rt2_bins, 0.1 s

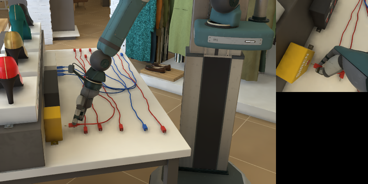R 475 -515 38, 76 -18 -62, -65 -24 -72, 2, tips 16 35 124, 16 58 126, 7 45 63. Base. Camera 1488 -175 628, -91 -11 -41, -12 99 2

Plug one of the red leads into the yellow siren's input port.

0 129 126 128 128 128 127 255 128 128 128 128 128 128 128 128 128 128 128 128
